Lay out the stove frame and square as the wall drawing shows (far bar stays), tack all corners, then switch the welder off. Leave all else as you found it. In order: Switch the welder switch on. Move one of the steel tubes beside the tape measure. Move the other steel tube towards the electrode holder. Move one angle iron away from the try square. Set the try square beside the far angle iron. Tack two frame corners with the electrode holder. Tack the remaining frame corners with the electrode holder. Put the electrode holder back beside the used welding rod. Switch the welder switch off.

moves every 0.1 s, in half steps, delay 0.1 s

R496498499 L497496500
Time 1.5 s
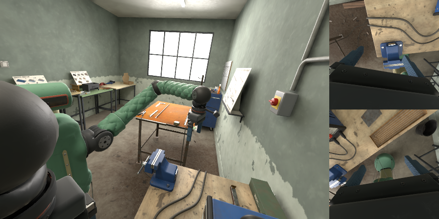C518 R457571270500600500439500421110e342537221 L538585405500600500439500421110e481545517

R496494499 L497494500
R497484500e510490500 L496484499e507482490
R497470500e510474500 L496470499e507466490
R496456499e510462500 L496456499e506454492
R496448499e510460500 L496446502e506450489
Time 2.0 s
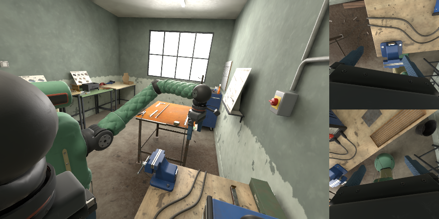C518 R457568271500600500439500421110e342534221 L538582405500600500439500421110e481542517

R496446499e512458501 L497444500e504448488
R497450500e512458501 L497448500e506448489
R497456500e511460498 L496454499e507452490
R498458499e511460498 L496456499e507452490
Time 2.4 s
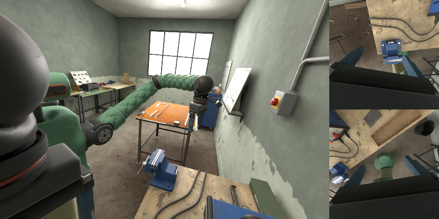C518 R457557271500600500439500421110e342525221 L538572405500600500439500421110e480532517

R497452498e510458500 L497452498e507450490
R496452499e510458500 L497452500e507450490
R494452501e510460500 L496452499e507452490
R496456499e510460500 L496454499e507452490
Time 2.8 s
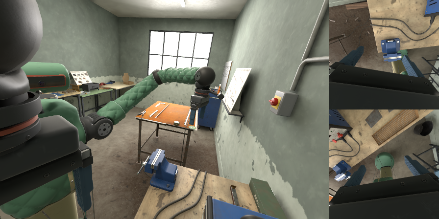C518 R457548270500600500439500421110e342516221 L538563405500600500439500421110e481523517

R496454499e510460500 L496454499e506450489
R496458499e511462498 L497456500e507452490
R497458500e511462498 L497456500e507454490
R497464500e511462498 L497464500e509458492
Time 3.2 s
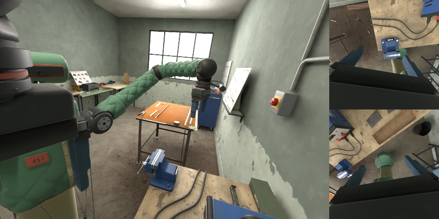C518 R457539271500600500439500421110e342507221 L538554405500600500439500421110e480514517

R497474500e510470497 L496474499e509464492
R496488499
hold
hold
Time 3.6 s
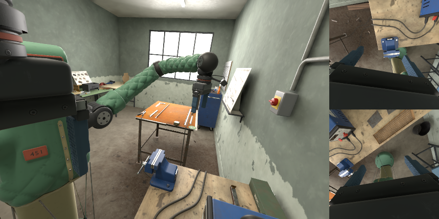C518 R457534271500600500439500421110e342500221 L538549405500600500439500421110e481508517

hold
hold
R504510515496498492460
R513528532492496484460
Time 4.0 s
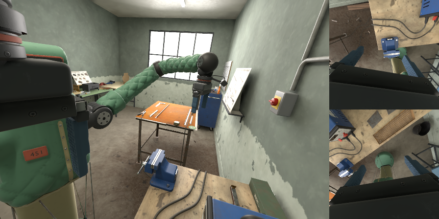C518 R457534270500600500439500421110e342501221 L538549405500600500439500421110e481509517

R523544549487496478460e522496504
R530552560483496472460e526492509
R533556567483494470460e532492511
R533558567484494468460e536494512
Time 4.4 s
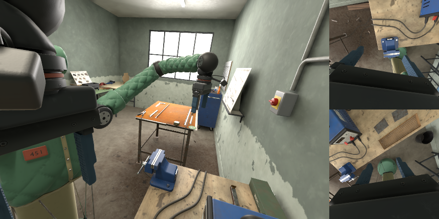C518 R462543280514599491441501419060e345499222 L538549405500600500439500421110e481508517

R530556564484494468461e541490515 L496494499
R530556564481494468500e550488520
R531554565481494468500e558486523
R533556567484494468500e566484529
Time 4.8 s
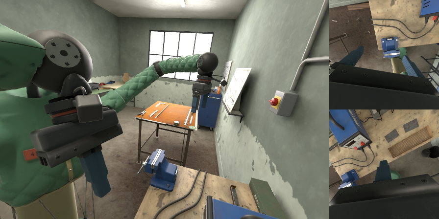C518 R470555293535591479445502416000e352497225 L538549405500600500439500421110e481508517

R533554567484494468500
R532554568483494470500
R530554567483492470500
R530554567482492467500
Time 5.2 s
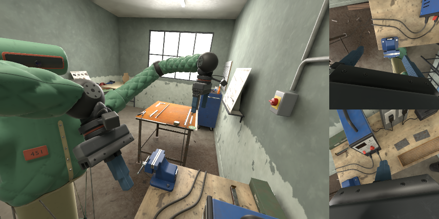C518 R477567307555578470449502414000e365492232 L538549405500600500439500421110e481508517

R530552567482494467500e607500557 L496496499
R528552566483494470500e613502566
R526550566484494471500
R523542557485494474500
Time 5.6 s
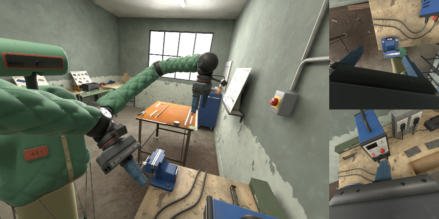C518 R485579321572559464454501411000e386491244 L538549405500600500439500421110e481508517

R517532545488496479500
R511520528492498487500
R502510514496498492500
hold
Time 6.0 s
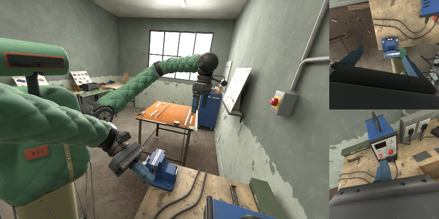C518 R490587331581545461457500410000e403494254 L538549405500600500439500421110e481508517

R496496499
hold
hold
hold
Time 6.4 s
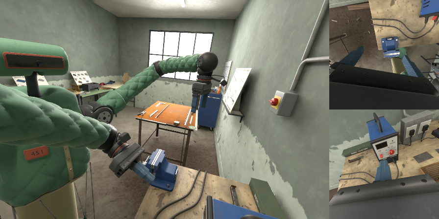C518 R490587331582543462457500410000e404494255 L538549405500600500439500421110e481508517

hold
hold
R494496498
R492494497
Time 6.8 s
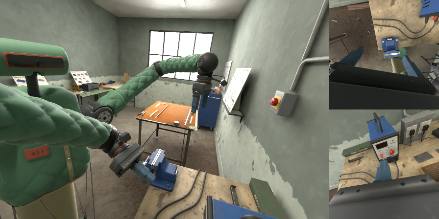C518 R490587331581543462457500410000e404494255 L538549405500600500439500421110e481508517

hold
hold
hold
R511520498500500497500
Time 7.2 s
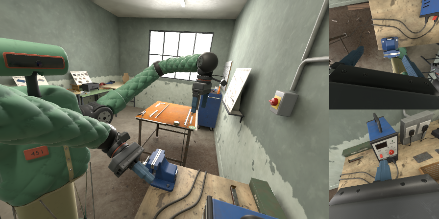C518 R489587331581543462457500410000e403494255 L538549405500600500439500421110e481508517

R526544495498500496500
R539566491496500495500e560552513
R548580489496500492500e568562516
R552586491497498490500e571570515
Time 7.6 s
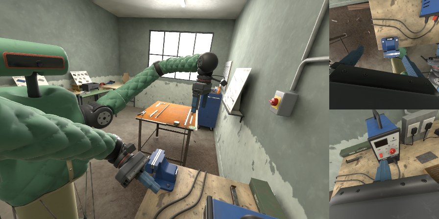C518 R496597330583540461457500410000e410500256 L538549405500600500439500421110e481508517

R550584490497498490500
R548584489496498492500
R550584490496500492500
R550570490498500493500
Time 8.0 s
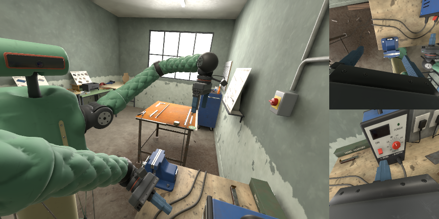C518 R508616327585534461458500409000e424514259 L538549405500600500439500421110e481508517

R548556489499498494500
R548536486
R545514486500500497500
R542500487
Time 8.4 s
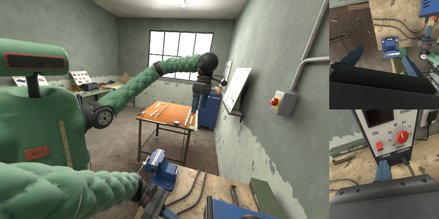C518 R519627324587531461459500409000e431525260 L538549405500600500439500421110e481508517

R536494489
R523486492
R508478496
R500474497
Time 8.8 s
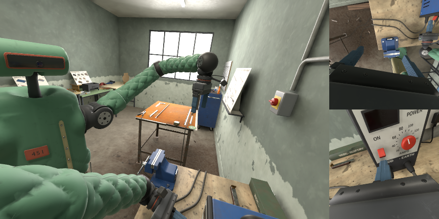C518 R525626323587531460458500409000e432526261 L538549405500600500439500421110e481508517

R497474500
R497474500
R500474500
hold
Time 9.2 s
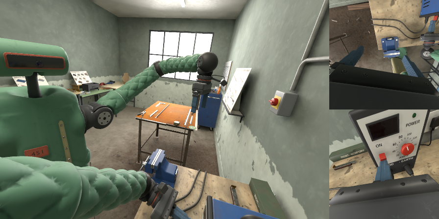C518 R525621322587531460458500409000e430523260 L538549405500600500439500421110e481508517

R494494501
R474496505e502498507
R452494511500500500540
R435492514500500503540
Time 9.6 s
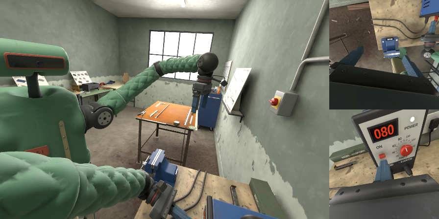C518 R523620323587531461458500409000e429521260 L538549405500600500439500421110e481508517

R431488506504500505540
R423480483506502512540
R418472459511504518540
R416462445515506524540
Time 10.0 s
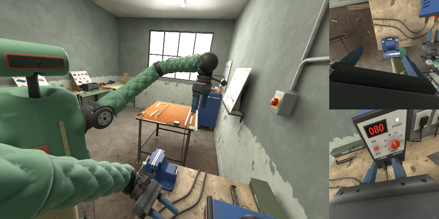C518 R508618323584537461458500409052e424517257 L538549405500600500439500421110e481508517

R416458438517506528540
R418456436517506530529e387450434
R416458438517506530500e383452440
R416456438517506530500e376458443
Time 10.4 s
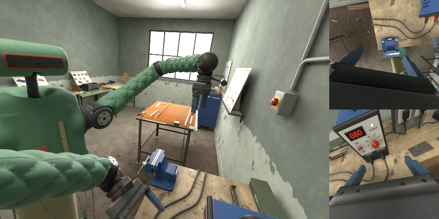C518 R491610310573557464454503411110e402507242 L538549404500600500439500421110e481508517

R416458438517506530500e372466445
R415456437519506532500e369470452
R413456436519506532500e368478457
R413456436517506530500e370488461
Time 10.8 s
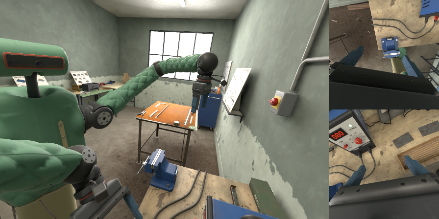C518 R473601298558576470450504414110e374498231 L538549405500600500439500421110e481508517

R414456438517506530500e375500464
R414454438517506530500e379510465
R415454440517506530500e388520467
R412452437519506532500e391528469
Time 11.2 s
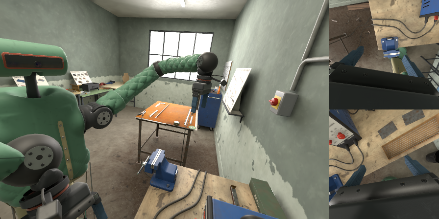C518 R455592285540589478446504416110e345497224 L538549405500600500439500421110e481509517

R412452437519506532500e399534472
R413452436517506530500e408536476
R414452438517506530500e419536482
R417454441516506529500e428534486
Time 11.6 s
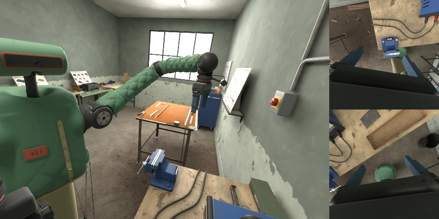C518 R438583273519598489442503419110e321504218 L538549405500600500439500421110e481508517

R423456446514504528500e440532490
R439466457511504523500e460522493
R459476472508502516500e478514496
R478486483e494506498
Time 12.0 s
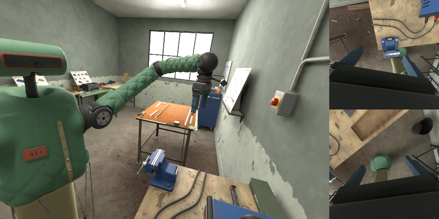C518 R424576264503600499439501421110e306510216 L538549405500600500439500421110e481509517

hold
hold
hold
hold
